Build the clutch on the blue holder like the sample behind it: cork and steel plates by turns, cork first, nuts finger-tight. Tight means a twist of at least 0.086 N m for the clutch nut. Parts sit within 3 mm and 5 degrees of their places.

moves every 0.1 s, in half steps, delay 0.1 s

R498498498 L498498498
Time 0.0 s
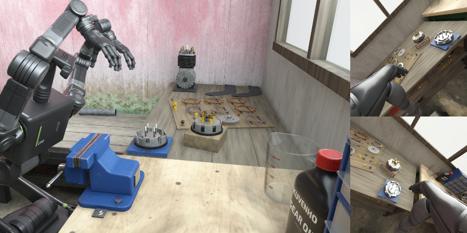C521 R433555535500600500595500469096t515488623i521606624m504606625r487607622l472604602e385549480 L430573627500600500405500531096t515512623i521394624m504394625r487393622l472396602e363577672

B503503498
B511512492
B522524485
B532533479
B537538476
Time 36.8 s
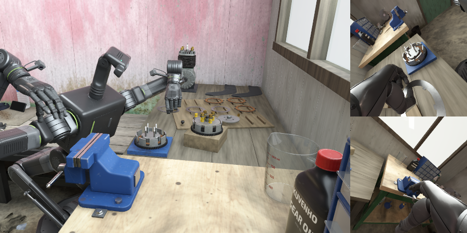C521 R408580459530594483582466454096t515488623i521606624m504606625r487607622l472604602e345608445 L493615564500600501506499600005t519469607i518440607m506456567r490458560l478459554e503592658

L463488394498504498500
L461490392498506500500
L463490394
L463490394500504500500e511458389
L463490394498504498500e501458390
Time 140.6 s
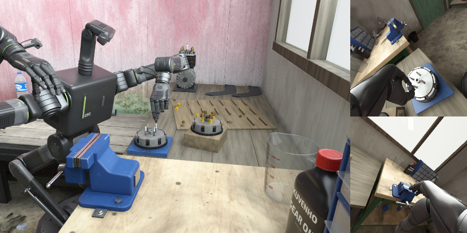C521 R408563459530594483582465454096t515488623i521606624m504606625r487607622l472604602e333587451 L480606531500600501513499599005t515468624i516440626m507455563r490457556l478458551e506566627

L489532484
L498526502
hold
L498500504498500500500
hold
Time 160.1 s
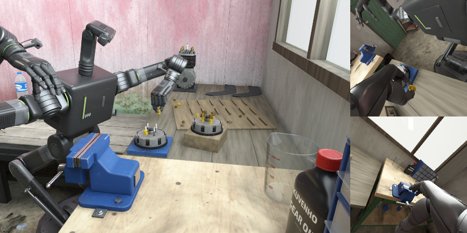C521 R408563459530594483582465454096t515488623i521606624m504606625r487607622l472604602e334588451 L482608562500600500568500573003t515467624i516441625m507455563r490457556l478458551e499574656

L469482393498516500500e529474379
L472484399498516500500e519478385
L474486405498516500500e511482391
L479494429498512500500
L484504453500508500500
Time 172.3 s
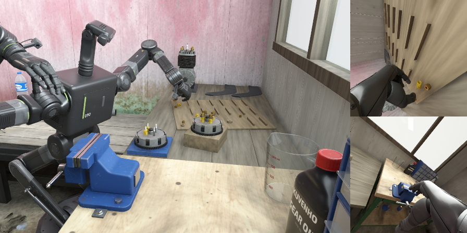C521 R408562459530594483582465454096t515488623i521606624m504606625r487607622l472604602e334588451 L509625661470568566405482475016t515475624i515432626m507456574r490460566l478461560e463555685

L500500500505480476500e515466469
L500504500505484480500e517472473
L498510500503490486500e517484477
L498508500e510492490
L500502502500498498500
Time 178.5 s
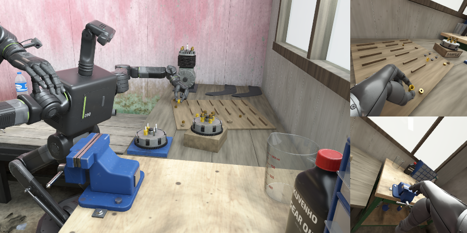C521 R407562459530594483582465454096t515488623i521606624m504606625r487607622l472604602e334588451 L508629664479571433405500530004t515469624i516442626m507456567r490459560l478460554e419596701

hold
L502502498
hold
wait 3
Lt500497499i500503499
Lt501500500i500501500
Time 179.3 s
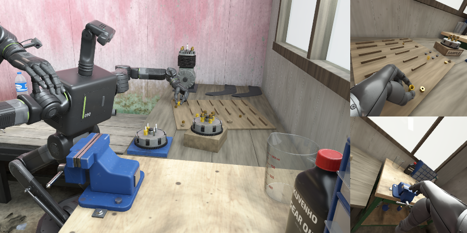C521 R407562459530594483582465454096t515488623i521606624m504606625r487607622l472604602e334588451 L508631664479571433405500530004t515469624i516442626m507456567r490459560l478460554e419596701

Lt500501500i500499500
Lt500502500i500498500
Lt500502500i500498500
Lt500503500i500497500
Lt500506500i499490499m500500502r500500502l500500502
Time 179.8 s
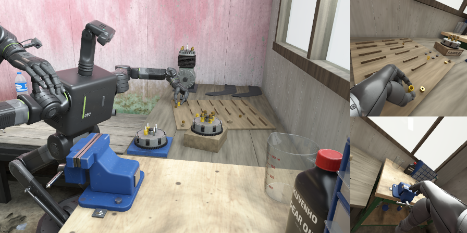C521 R407562459530594483582465454096t515488623i521606624m504606625r487607622l472604602e334588451 L508631664479571433405500530009t516472624i516440626m507456567r490459560l478460554e419596701

Lt500504500i499492499m500501504r500501503
Lt499501500m500500505r500502503l500500503
Lt500499500m500501503r500501503
Lm500500502l500500502
Lt500499500m500500502r500500502
Lr500499502l501501502
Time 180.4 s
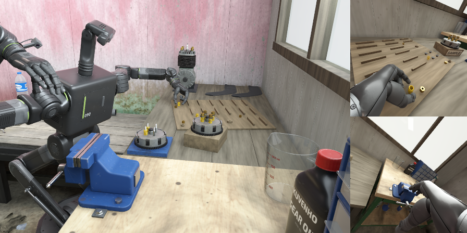C521 R407562459530594483582465454096t515488623i521606624m504606625r487607622l472604602e334588451 L508631664479571433405500530015t515474624i515432625m507457574r490460565l478460559e419596701

Li500501500
L500488498
L500472498
L500456498
L502448500
L502458500
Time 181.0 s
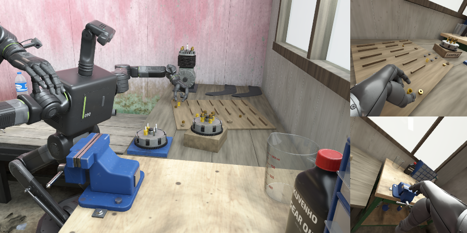C521 R407562459530594483582465454096t515488623i521606624m504606625r487607622l472604602e334588451 L508624664479571433405500530015t515474624i515432625m507457574r490460566l479461560e419594701

L502476498
hold
hold
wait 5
L502500498508506498500t500501500i500499500
L502500496518510493500
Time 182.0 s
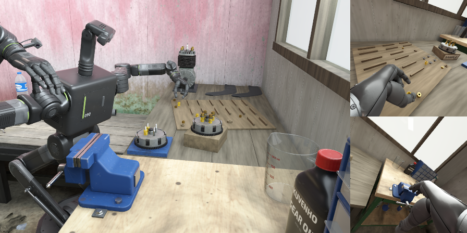C521 R407562459530594483582465454096t515488623i521606624m504606625r487607622l472604602e334588451 L508621664479571433405500530015t515474624i515432625m507457574r490460566l479461560e419593702

L502498494528514489500
L500498494533514487500
L500498492535516486500
L500500492535516484500
L500498492535518482500
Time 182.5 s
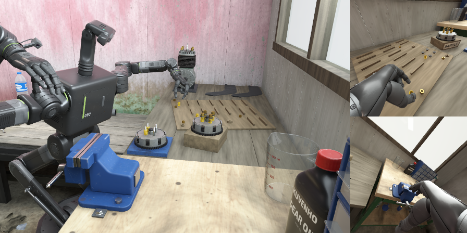C521 R407562459530594483582465454096t515488623i521606624m504606625r487607622l472604602e334588451 L508622663480587455409500541016t515475624i515431625m507457574r490460566l479461560e420589702

L498500494535518482500
L498500494533516483500
L496500494531516481500
L498500494531516481500
L498502494529516481500e490502498
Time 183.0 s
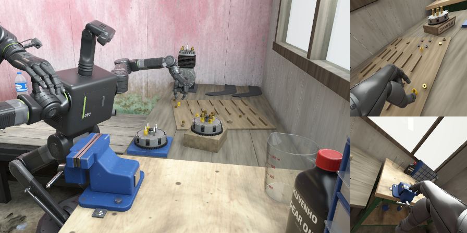C521 R408562459530594483582465454096t515488623i521606624m504606625r487607622l472604602e334588451 L508622663491598485416500554016t515475624i515431625m507457574r490460566l479461560e419586701

L498508494521512485500
L498510496516508489500
L500508498508504494500
hold
hold
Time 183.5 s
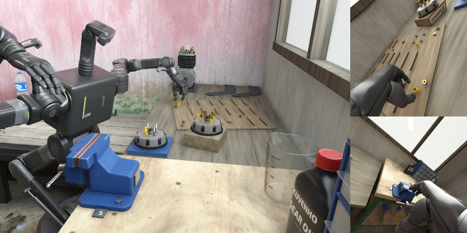C521 R407562459530594483582465454096t515488623i521606624m504606625r487607622l472604602e334588451 L508624663500600500421500561016t515475624i515431625m507457574r490460566l479461560e417587701

hold
L500512498
L498524498
L498528498
L500522498
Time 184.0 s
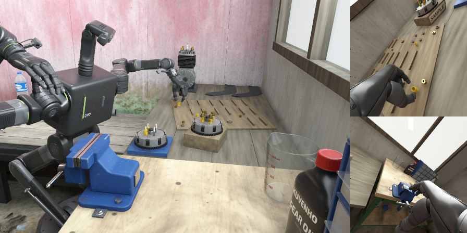C521 R407562459530594483582465454096t515488623i521606624m504606625r487607622l472604602e334588451 L507627663500600500421500561016t515475624i515431625m507457574r490460566l479461560e416587701

L502512500
hold
L502500500
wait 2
Lt500494500i500505500
hold
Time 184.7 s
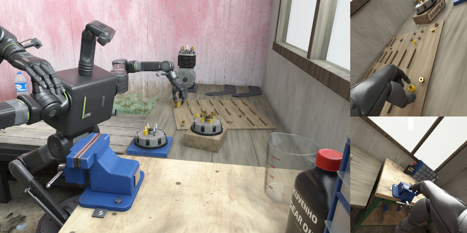C521 R407562459530594483582465454096t515488623i521606624m504606625r487607622l472604602e334588451 L507630663500600500421500561016t515475624i515431625m507457574r490460566l479461560e416588701

Li500505500
Lt500495500i501506500
Lt500496500i501505500
Lt500495500i501506500
Lt500498499i500502499
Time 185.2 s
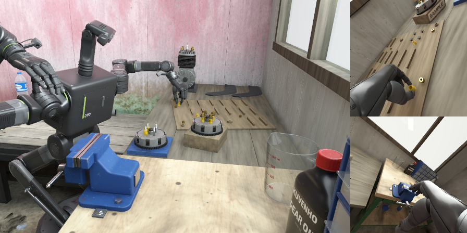C521 R407562459530594483582465454096t515488623i521606624m504606625r487607622l472604602e334588451 L507630663500600500421500561004t515467625i516439626m507457574r490460566l479461560e416588701

Lt500494498i500506498m500500499r500500499l500500499
Lt501490496i501510496m500500497r500500497l500500497
Lt501488496i502511496
L500492498i502512496m500500497r500500497l501500497
L500476498t501489497m500500497r500500497l501499498
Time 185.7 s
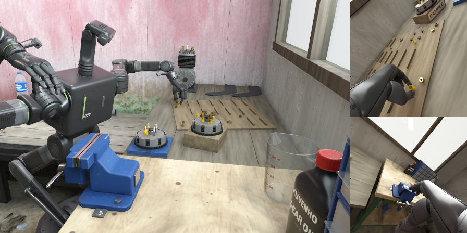C521 R407562459530594483582465454096t515488623i521606624m504606625r487607622l472604602e334588451 L507630663500600500421500561002t515466624i516441625m507456571r490460563l479461557e416588701

L501468482m500500497l501499498
L502468454500502500500i502511497m500500497r500500497l500500498
L503472424500506500500
L504474402500506500500m500500497r500500497l500500498e550490504
L503476390500506502500e566492503
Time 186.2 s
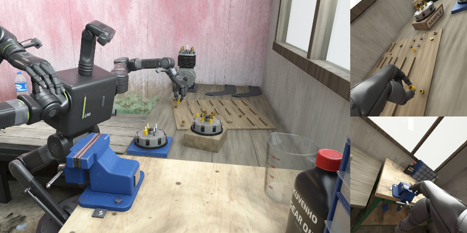C521 R407562459530594483582465454096t515488623i521606624m504606625r487607622l472604602e334588451 L508622650500600500422500563003t515466624i516441626m507456567r491460559l479460554e422585701

L501478386500506500500i501511496m500500497r499499498l500499498e574492501
L501480386500506500500e586494496
L499478386500506500500e598500492
L495478386500506500500m500499498r500499499l500499499
L495478386498506500500
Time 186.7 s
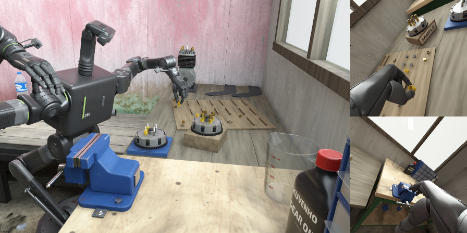C521 R408562459530594483582465454096t515488623i521606624m504606625r487607622l472604602e334588451 L507617622500600501426500567003t515466624i516441625m507456564r490459557l478459552e444584700

L493480386498506500500
L489480384500506500500r500499499
L487478384500506500500
L485478385498508500500
L481480387498508500500e629524390
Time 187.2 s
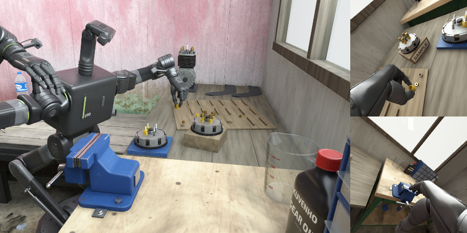C521 R408563459530594483582465454096t515488623i521606624m504606625r487607622l472604602e334588451 L505613596500600500429500570003t515466624i516441625m507455562r490458556l478458551e472589689

L475482389500506500500e617514381
L471482389500506500500e600500373
L467484389500506500500
L461484392500508500500
L457486394500508500500
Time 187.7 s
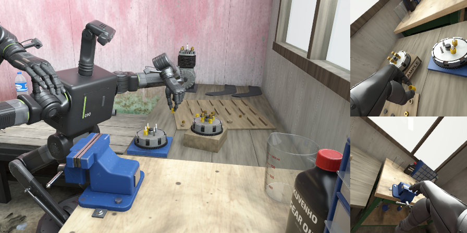C521 R408563459530594483582465454096t515488623i521606624m504606625r487607622l472604602e334588451 L497608566500600500434500575003t515466624i516441625m507455562r490458556l478458551e503592653

L453486394498506500500
L453486394498506498500
L453486398498506498500
L456486406500506500500
L462492420500506500500
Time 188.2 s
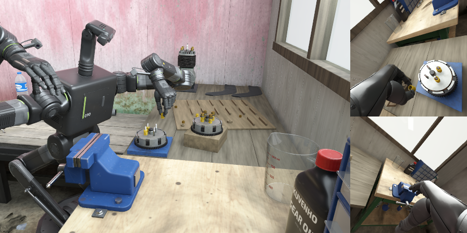C521 R408563459530594483582465454096t515488623i521606624m504606625r487607622l472604602e334588451 L486605540500600500438500578003t515466624i516441625m507455562r490458556l478458551e510588621

L473502443e497488436
L485508469498502500500
L493504488
hold
L498498502
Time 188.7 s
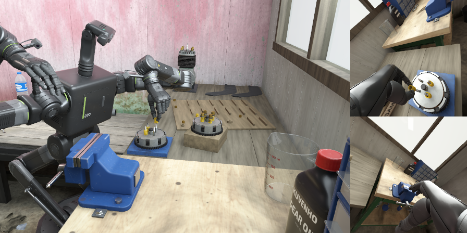C521 R408563459530594483582465454096t515488623i521606624m504606625r487607622l472604602e334587451 L483606531500600500439500579003t515466624i516441625m507455562r490458556l478458551e509586612

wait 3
L498498504
L498496506
L498496506
hold
hold
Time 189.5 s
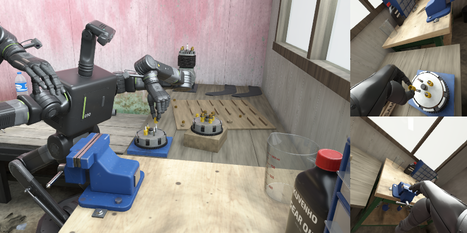C521 R408563459530594483582465454096t515488623i521606624m504606625r487607622l472604602e334588451 L482606532500600500439500579003t515466624i516441625m507455562r490458556l478458551e509586612

L500504502
L500510500
L498514500
L498518502
L498524504
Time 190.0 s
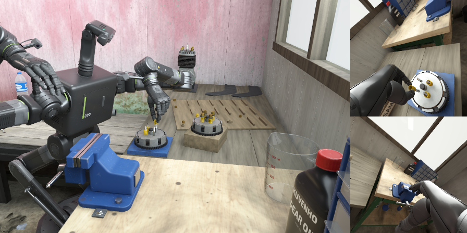C521 R408563459530594483582465454096t515488623i521606624m504606625r487607622l472604602e334588451 L482609531500600500439500579003t515466624i516441625m507455562r490458556l478458551e510588612

L500530504
L500532502
L500528502
L500518502
hold
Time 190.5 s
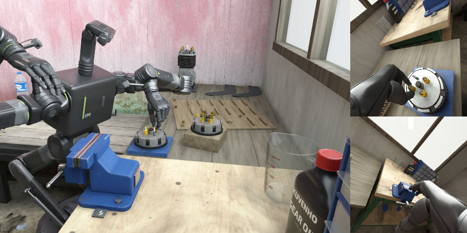C521 R408563459530594483582465454096t515488623i521606624m504606625r487607622l472604602e334588451 L482616531500600500439500579003t515466624i516441625m507455562r490458556l478458551e510593614

hold
hold
L498498504t501492498i501508498
L498500504t500497499i500503499
Lt500501500i500499500
Lt500501500i500499500
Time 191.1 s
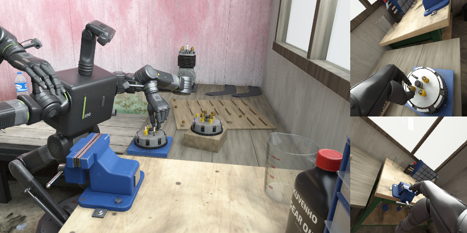C521 R408563459530594483582465454096t515488623i521606624m504606625r487607622l472604602e334588451 L482616531500600500439500579005t515467624i516440626m507455562r490458556l478458551e510593614

L498496504t500502500i500498500
L500492506t500502500i500498500
L507480514500502500500t500506500i499494500m500500502r500501501l500501501
L515472527500504500500i499494500r500503503
L530480555500508500500m499501507r500501506l500502505
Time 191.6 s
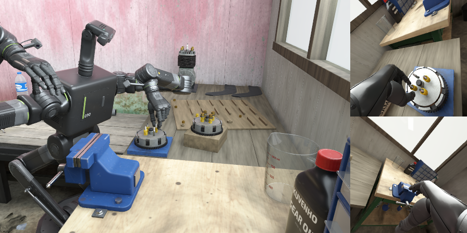C521 R408563459530594483582465454096t515488623i521606624m504606625r487607622l472604602e334588451 L484614534500600500440500580013t515473624i515434626m507455564r490459557l478459552e510592616

L546496580500512500500t500502500i500498500m499501504r500501505l500501503
L554506596500514500500m500501507l501502504e486520633
L556508600500516500500m500500505r500500502l501502503e472514637
L556508600500516500500m500500505r500500502l501501503
L554508598500514500500r500500502
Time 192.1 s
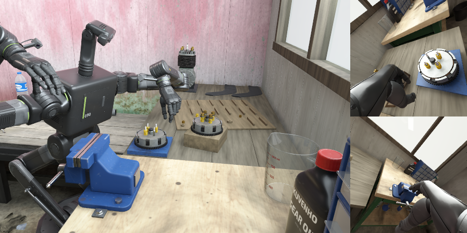C521 R408563459530594483582465454096t515488623i521606624m504606625r487607622l472604602e334588451 L496614556500600500450500587015t515475624i515432626m506457573r490460563l479462557e505596647

L556510598500514500500r500500502
L558510598500514500500r500500502l500500501
L556510598500516500500
L556510598500516500500l500499501
L556512598500516500500
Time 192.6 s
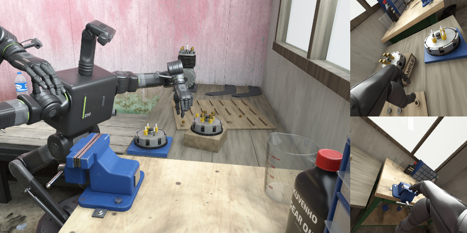C521 R408563459530594483582465454096t515488623i521606624m504606625r487607622l472604602e334588451 L511617579500600500461500592015t515475624i515432626m506457574r490460566l479461559e489596674

L558514598500514500500
L558514598500514500500
L556514596500516500500
L552514590502516498500
L548514582502514498500
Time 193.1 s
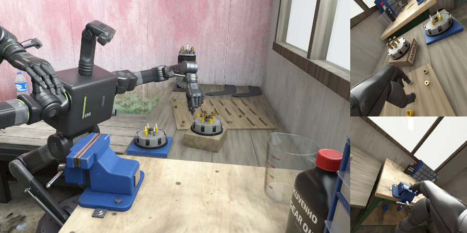C521 R408563459530594483582465454096t515488623i521606624m504606625r487607622l472604602e334588451 L523621601499600499472501596015t515475624i515432626m506457574r490460566l479461559e478593685

L537516564502510500500
L526516545500506500500
L513512521
L504504508
hold
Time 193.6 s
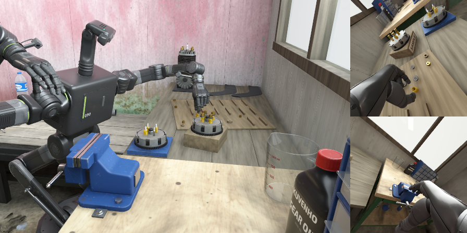C521 R408563459530594483582465454096t515488623i521606624m504606625r487607622l472604602e334588451 L531624613500600499478500598015t515475624i515432626m506457574r490460566l479461559e473591688

hold
hold
hold
L498498496
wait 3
L502510502
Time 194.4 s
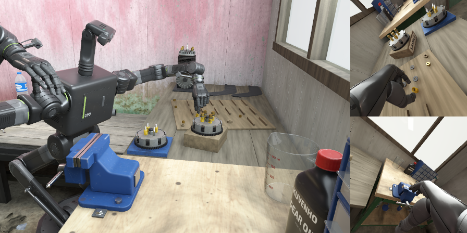C521 R408563459530594483582465454096t515488623i521606624m504606625r487607622l472604602e334588451 L531624612500600500478500598015t515475624i515432626m506457574r490460566l479461559e473591688

L502522502
L502528502
L500522500
L498514500
hold
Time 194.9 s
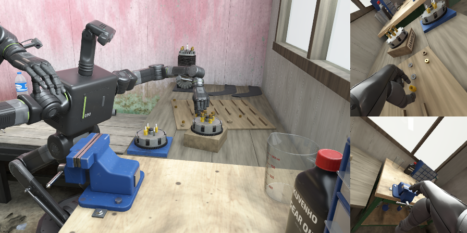C521 R408563459530594483582465454096t515488623i521606624m504606625r487607622l472604602e334588451 L531630613500600500478500598015t515475624i515432626m506457574r490460566l479461559e473591689

hold
hold
Lt500495500i500506500
hold
Lt500495500i500507500
Lt500496500i501507500m500500501
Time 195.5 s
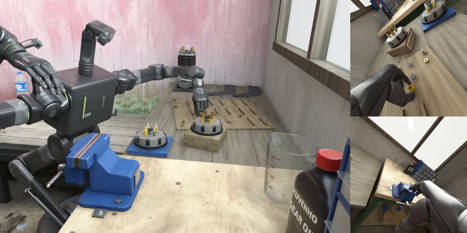C521 R408563459530594483582465454096t515488623i521606624m504606625r487607622l472604602e334588451 L531630613500600500478500598009t515471624i515437626m506457574r490460566l479461559e472591689

Lt500496500i501507500
Lt500496500i501507500
Lt501497499i501505498
Lt501492497i501508496m500500498r500499498l500500498
Lt502488496i502511495m500500497r500500497
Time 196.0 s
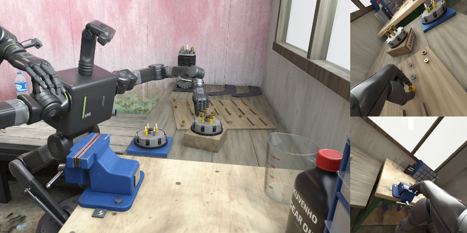C521 R408563459530594483582465454096t515488623i521606624m504606625r487607622l472604602e334588451 L531630613500600500478500598004t515469624i516442626m506457574r490460565l479461559e473591689

Lm500500497r500500497l501500497
L500490500t501488497m500500497r500500497
L500474500m500500497r500500497l501499498
L491464484500506500500m500500497r500500497l500500498
L476464459500516500500
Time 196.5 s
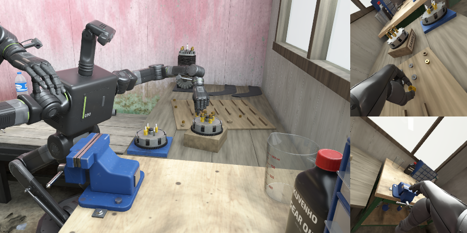C521 R408563459530594483582465454096t515488623i521606624m504606625r487607622l472604602e334588451 L531627612500600500478500598003t515468624i516442625m506456570r490460561l479460555e473591689

L461466432500526500500m500500497r500500497l500500498
L452468412500532500500e554518458
L446468402500534500500m500500497r500499498l500499498
L444468400500536500500
L444470400500536500500t502489497m500500497r499499499l500499498
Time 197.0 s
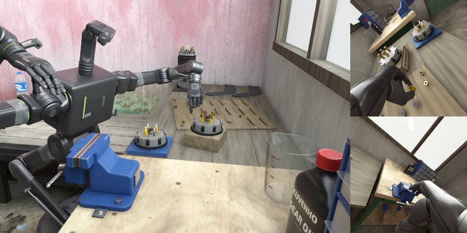C521 R408563459530594483582465454096t515488623i521606624m504606625r487607622l472604602e334588451 L520619593500600500502500600003t515468624i516442625m507456566r490459558l479460553e483595680

L444472400500536500500
L443472398500536500500m500499498r500499499l500499499
L444472400500536500500
L444474400498536500500e554496398
L444474400498536500500r499499499e547492394
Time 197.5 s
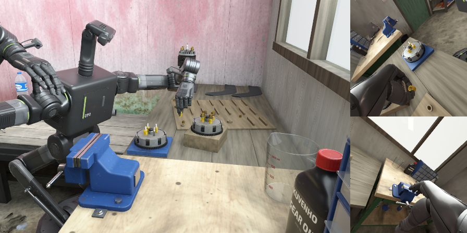C521 R408563459530594483582465454096t515488623i521606624m504606625r487607622l472604602e334588451 L507613568500600501533499594004t515468624i516442625m507455563r490458557l478458551e500599659

L444476402498536500500e539490388
L444478402500536500500e533490382
L442480400500536500500e523486377
L441482398500536500500e514486375
L444480400498536500500e504484376
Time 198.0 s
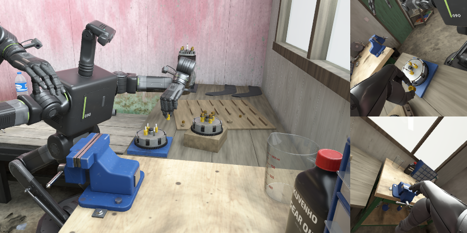C521 R408563459530594483582465454096t515488623i521606624m504606625r487607622l472604602e334588451 L493608543500600501561499579004t515468624i516442625m507455563r489458556l478458551e509596630

L448482406498534500500e497484382
L454488422498530500500e490486400
L466500445498522500500
L481506469498512500500
hold
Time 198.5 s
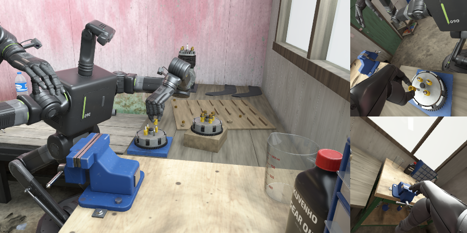C521 R408563459530594483582465454096t515488623i521606624m504606625r487607622l472604602e334587451 L481606522500600500579500561004t515468624i516442625m507455563r489458556l478458551e508593602

L498500500
hold
L498498502500500500500
hold
L498502502
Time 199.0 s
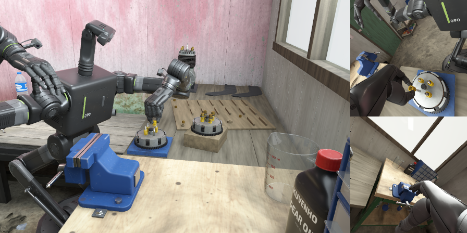C521 R408563459530594483582465454096t515488623i521606624m504606625r487607622l472604602e334587451 L481606522500600500579500561004t515468624i516442625m507455563r489458556l478458551e508593602

L496508502
L496514502
L498516502
L500524502t502488496i501510497
L500530502
